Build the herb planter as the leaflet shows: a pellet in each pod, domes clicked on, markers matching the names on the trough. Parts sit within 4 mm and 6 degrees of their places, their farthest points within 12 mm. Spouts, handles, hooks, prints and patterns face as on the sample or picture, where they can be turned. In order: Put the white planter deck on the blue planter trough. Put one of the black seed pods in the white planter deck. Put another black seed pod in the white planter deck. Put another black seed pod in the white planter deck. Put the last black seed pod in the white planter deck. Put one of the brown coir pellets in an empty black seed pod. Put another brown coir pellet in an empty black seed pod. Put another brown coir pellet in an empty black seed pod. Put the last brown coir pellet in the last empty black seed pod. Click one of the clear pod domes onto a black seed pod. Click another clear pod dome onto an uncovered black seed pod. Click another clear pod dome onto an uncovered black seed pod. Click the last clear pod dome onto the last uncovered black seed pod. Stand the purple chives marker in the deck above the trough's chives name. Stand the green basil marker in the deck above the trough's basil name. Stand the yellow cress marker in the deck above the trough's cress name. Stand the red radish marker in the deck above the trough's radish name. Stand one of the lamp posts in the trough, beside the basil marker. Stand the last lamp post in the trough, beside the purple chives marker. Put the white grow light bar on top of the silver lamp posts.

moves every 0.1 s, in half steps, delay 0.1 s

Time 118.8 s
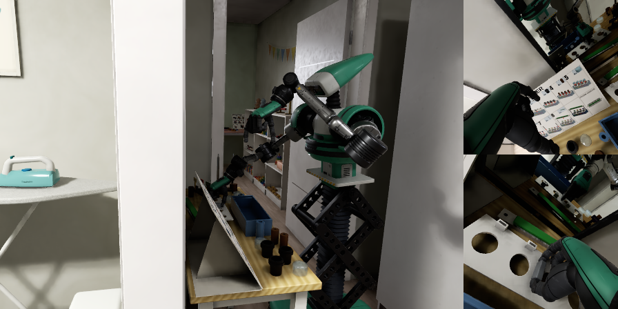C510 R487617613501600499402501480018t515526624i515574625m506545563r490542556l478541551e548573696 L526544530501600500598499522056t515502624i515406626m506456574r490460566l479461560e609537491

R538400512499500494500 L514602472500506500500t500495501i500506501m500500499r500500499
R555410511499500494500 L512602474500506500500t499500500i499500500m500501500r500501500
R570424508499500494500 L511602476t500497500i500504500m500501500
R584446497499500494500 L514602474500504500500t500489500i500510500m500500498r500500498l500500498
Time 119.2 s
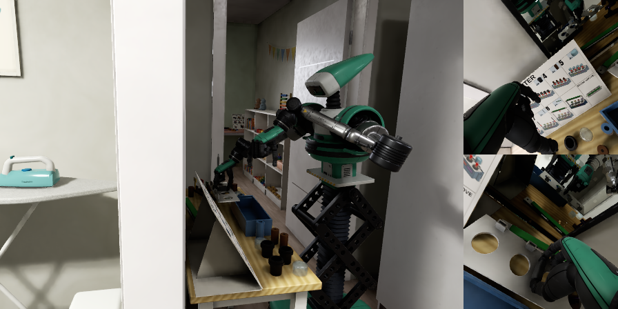C510 R495600615504600498402504480018t515526624i515574625m506545562r490543556l478542551e547569700 L528562525501600500598499518052t515500625i515409626m506457574r490460566l479461560e626537489

R594468481501502494500 L514602474500506502500t501481500i501519500m500500497r500500497l501500497
R593494458502502492500e494516468 L512602474500506502500t500502500i500495500m500500501r500499500l501500500
R580516439 L511602476500506500500t500509499m500500502r500500502l500500502
R563534425499500494500 L509602475500506500500r500500502l500500502
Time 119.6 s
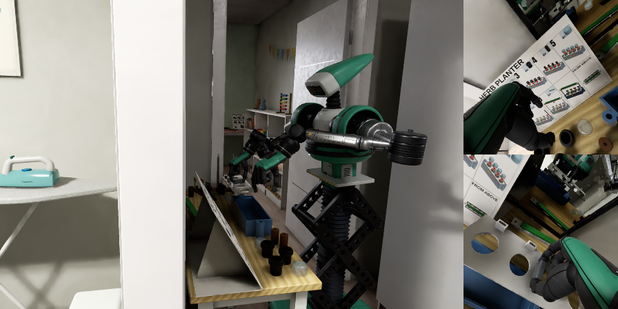C510 R515596608508600498402507481018t515526624i515574625m506545562r490543556l478542551e546572694 L532586519501600500599499514044t515494625i515412626m506457574r490460565l479461559e634533489

R548546418499500494500 L509604475i500495499
R532548427499500494500 L511602478502504500500
R518544444499500496500 L510602480502506500500
R507530469 L508590483500506502500
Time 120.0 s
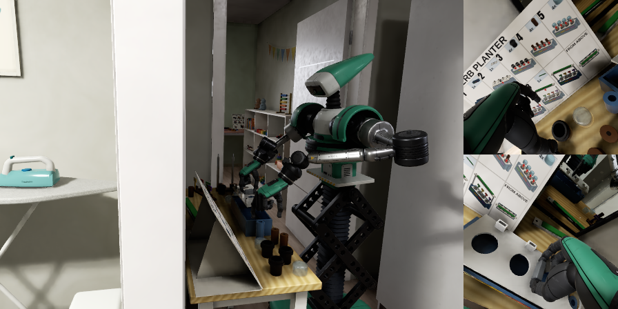C510 R523605593512599498402512481018t515526624i515574625m506545562r490543556l478542551e547578681 L534608514501600501599499510052t515499624i515408625m506457574r490460566l479461560e635535489

R502514488 L506572489
L504544493
L502518498500500500500
hold
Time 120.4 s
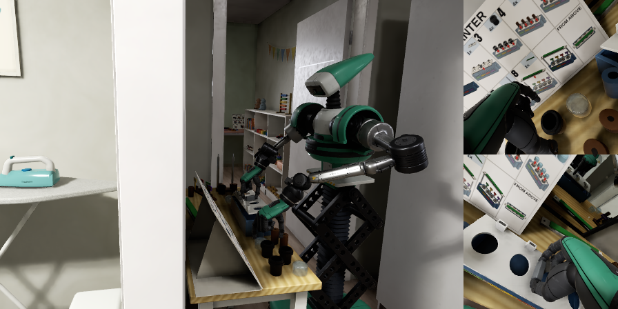C510 R523607591512599498402512481018t515526624i515574625m506545562r490543556l478542551e547579680 L535619513501600501600499509052t515499624i515407625m506457574r490460566l479461560e634539490

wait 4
L500498500
hold
hold
R502514500500502500500 L502516500t500497500i500501500
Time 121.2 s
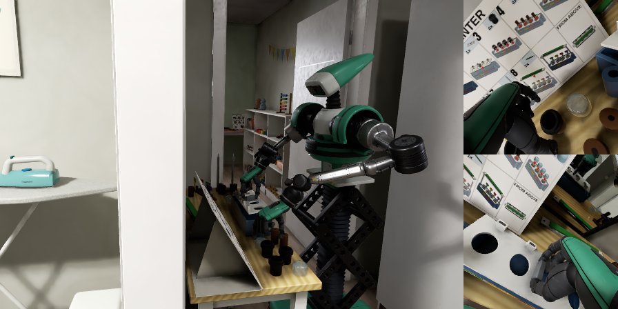C510 R523607591512599498402512481018t515526624i515574625m506545562r490543556l478542551e547579680 L535618512501600501600499509052t515499624i515407625m506457574r490460566l479461560e634539489

R502526500 L502530500498502500500t500493500i500505500
R502528502500502498500 L504534501i500505500
R500518502 L502524502t500494500i500505500
R499510504 L502512500t500494500i500505500
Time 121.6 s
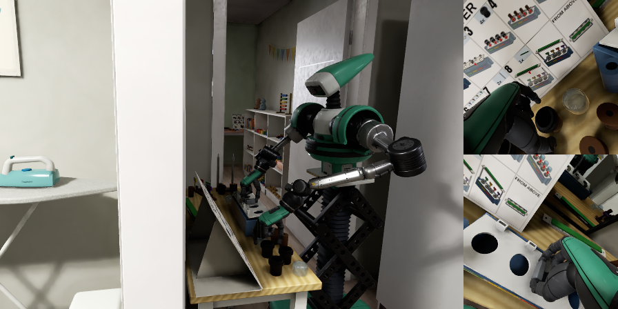C510 R523612592513599498402513482018t515526624i515574625m506545562r490543556l478542551e549580681 L535624513501600500600499508043t515493624i515412625m506457574r490460566l479461560e633541490

R499506506502500502500 L500504500i500505500
R499506504505500503500 L500500500t500495500i500505500
R500506500508498502500 Li500505500
R496504497 Lt500497500i500505500
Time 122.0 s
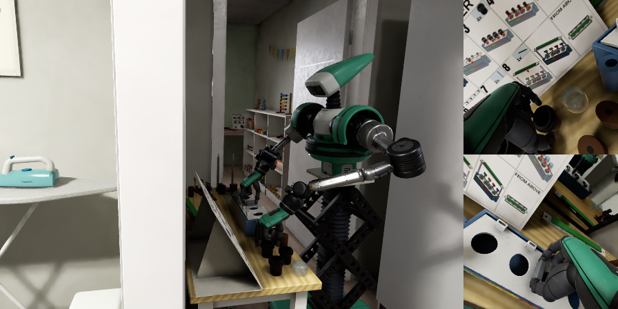C510 R523614592512599501402512482018t515526624i515574625m506545562r490543556l478542551e549580680 L535625513501600500600499508035t515487624i515418625m506457574r490460566l479461560e633542490

R493504496501500504500e492494498 Lt500497500i500505500
R498506500497500514500 Lt500497500i500505500
R506510501495500522500 Lt500496500i500505500
R508510502496500518500 Lt500496500i500505500
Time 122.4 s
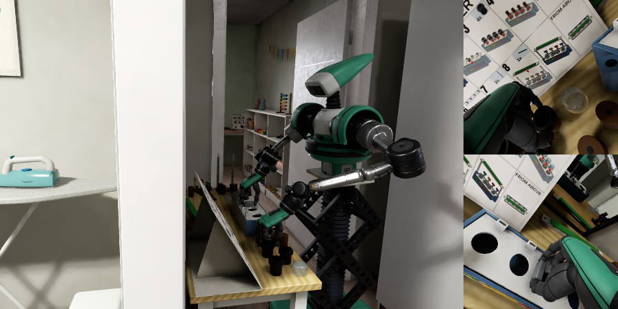C510 R522615592503600500402503482018t515526624i515574625m506545562r490543556l478542551e549580681 L535625513501600500600499508030t515485624i515423625m506457574r490460566l479461560e633542490

hold
Lt501490499i501510498m500500497r500499498l500500498
Lt501483498i502516497r500500497l501500497
Lt501483497i502516496m500500497
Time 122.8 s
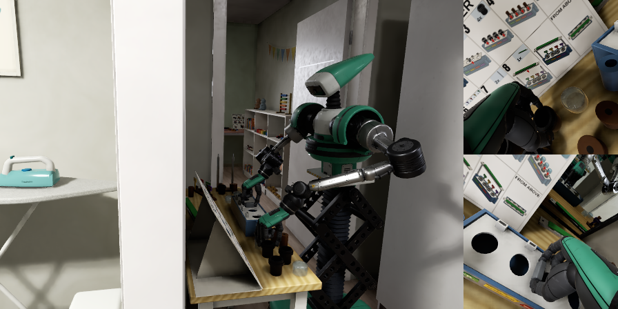C510 R523616592500600499402500482018t515526624i515574625m506545562r490543556l478542551e549580682 L535625513501600500600499508028t515484624i515425625m506457572r490459564l479461558e633542490

Lt501481497i502517497m500500497r500500497l501499497
Rt502513497i501488498 Lm500500497r500500497
Rt500504499i500496499 Lm500500497l500500498
R500500500t500499500i500501500 L500494502m500500497r500500497l500500498
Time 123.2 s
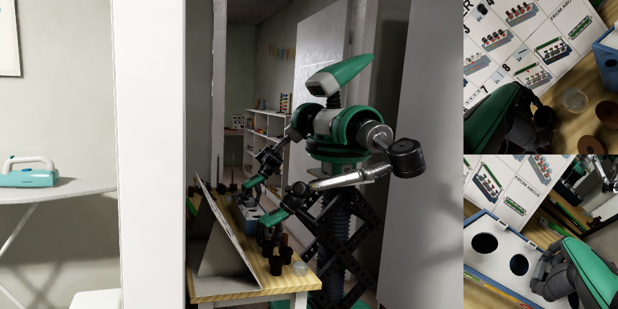C510 R523616592500600499402500482019t515526624i515575625m506545562r490543556l478542551e549580682 L535625513501600500600499508027t515483624i516425625m506457568r490460561l479460555e633542490

Rt500498500i500501500 L498472510500504500500
R500496500t500498500i500502500 L497446522500508500500m500500497r500499497l500499498
R502490500t500498500i500502500 L494434548500514500500
R502482502t500493500i500506500m500500502r500499501l500499501 L490434576500518498500m500500497r499499498l500499498
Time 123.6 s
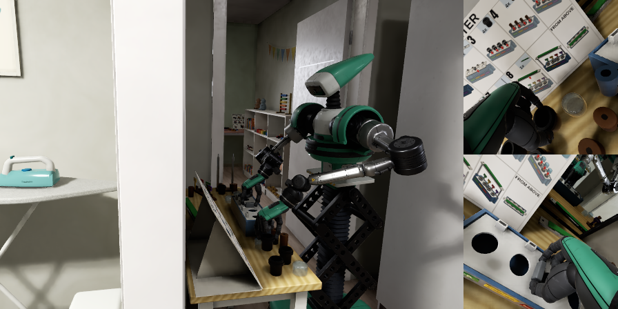C510 R523614592500600499402500482022t515523624i515577625m506545563r490543556l478542551e549580682 L534614520501600500600499501027t515483624i516425626m506456565r491459558l479460553e634539489

R499462504t500486500i500511500m500499506r500499502l500500503 L487440593502520500500
R493446513502500500500t500483500i500513500m500500507r500498506l500499504 L487448600502522500500e471524502
R482454545508502500500i500508500m500500506r500499504l501498506 L487456600500522500500t502482496i501518496m500499499r500499499l500499499e458532506
R471472582514504501500i500502500m500500506r500498507 L485460601500520500500e449542510
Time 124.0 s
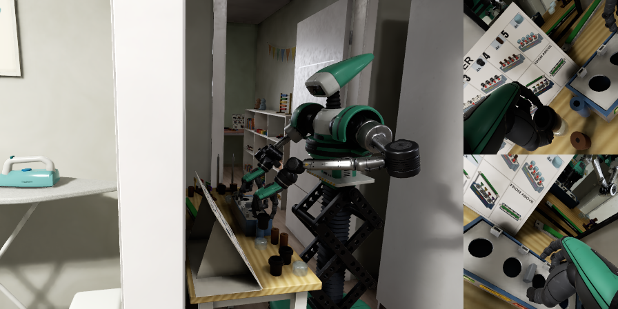C510 R521606596500600501402500483044t515508624i515589625m506544569r490541560l478541555e547578683 L532605537501600500599499487027t515483624i515425625m506456563r490459557l478459551e628544490

R464488603516504501500r500499505l500499502 L486464605500520500500e439550516
R461496608516502501500l500500502 L486466607500522500500e432550521
R461502608518502502500m500500502r500500502 L486472607500522500500
R461504608518504504500m500500501 L484476605502520500500
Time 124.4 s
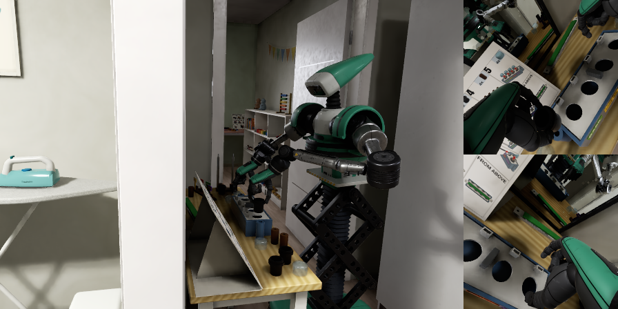C510 R513605621498599515401500485046t515505624i515589625m506544574r490540566l478540559e549571700 L528597562501600500596499470027t515483624i514425625m506456563r490458556l478458551e614554494

R461506606518504504500l501500501e521458576 L484480605502520500500
R461508606518504502500e524454572 L486484607500520500500
R461508608518504502500e527454567 L485492609500522500500
R461512608516504501500e532456564 L485502609500522500500
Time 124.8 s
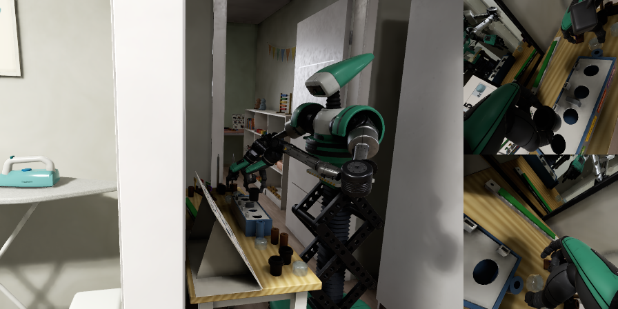C510 R505606641497597525401500488046t515505624i515589625m506544574r490540566l479540559e554562715 L525595582501600500591499458027t515483624i514425625m506456563r490458556l478458551e597563504

R461514608516502501500e533456558 L486520605500520500500
R461514606518502504500e533456550 L486536595502520500500
R463514607518504504500 L490550565502518500500
R464518605516504503500 L495552534502514502500
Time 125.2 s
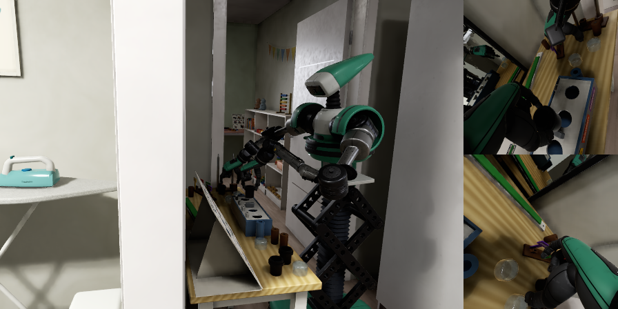C510 R497609664496593537401500490046t515505624i515589625m506544574r490540566l479540559e560553726 L523601601501600500584499445027t516483624i514425625m506456563r490458556l478458551e586569516

R462522604516504503500 L499536512
R465526601518504502500 L502514502t500482497i503518496m500499500r500499499
R470530584516502501500 L500502498500500500500
R479532561512502502500
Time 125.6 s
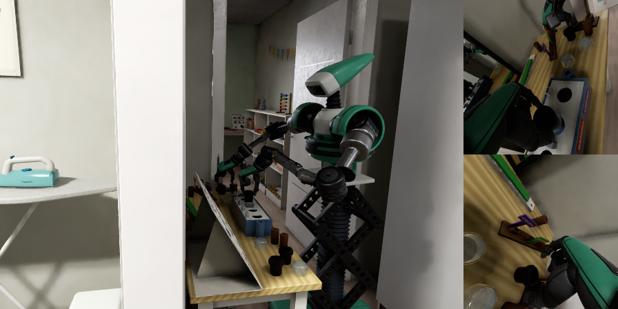C510 R490614685496588547400500492046t515505624i515589625m506544574r490540566l479540559e565548731 L523606602500600500582500443028t515483624i515425625m506455563r490457556l478458551e587571517

R489522532
hold
hold
hold
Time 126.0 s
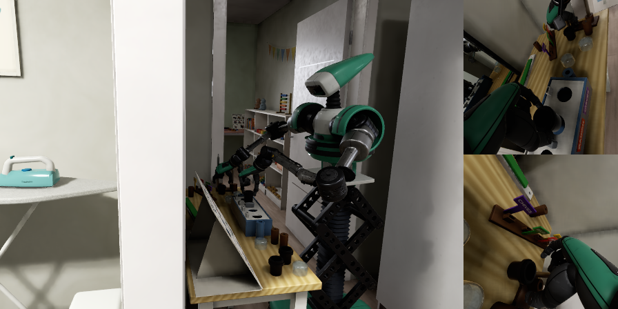C510 R488617689496587550400499493046t515505624i515589625m506544574r490540566l479540559e566548731 L523606602500600500582500443028t514483624i515426625m506455563r490457556l478458551e587571517

hold
R500500500
R500500498
hold
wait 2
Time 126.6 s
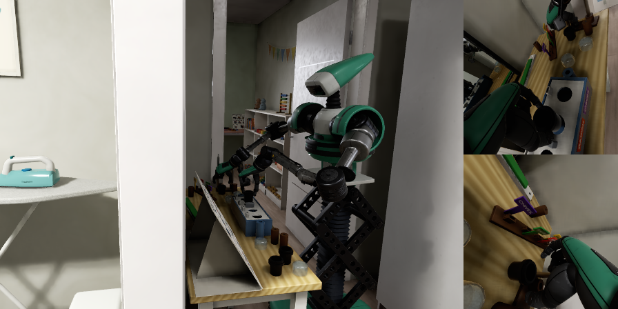C510 R488617689496587550400499493046t515505624i515589625m506544574r490540566l479540559e566548731 L523606602501600500582500443028t514483624i515426625m506455563r490457556l478458551e587571517

L502512500
L502526498498500500500
L502542498
L500548500
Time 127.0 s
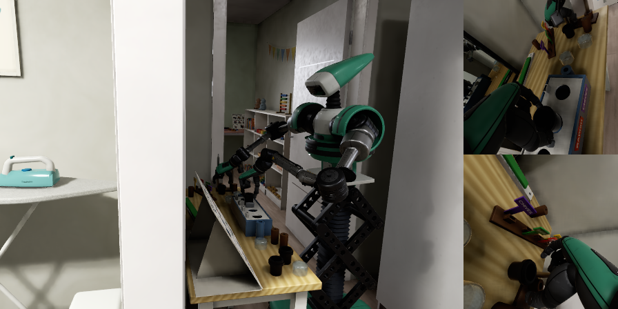C510 R488617689496587550400499493046t515505624i515589625m506544574r490540566l479540559e566548731 L523612602501600499582499443028t514483624i515426625m506455563r490457556l478458551e588572517

L502542500
L502526500
L500510500
hold
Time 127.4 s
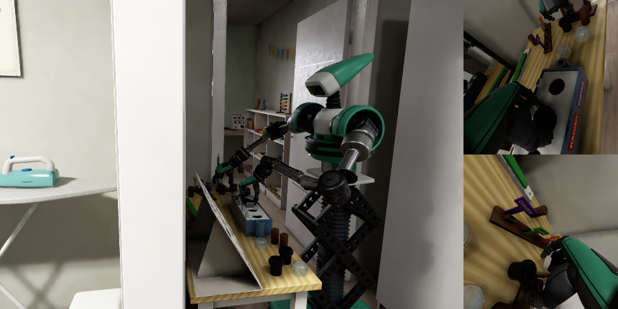C510 R488617689496587549400499493046t515505624i515589625m506544574r490540566l479540559e566548731 L523617602501600500582499443028t514483624i515426625m506455563r490457556l478458551e590574517

Lt503482497
hold
hold
hold
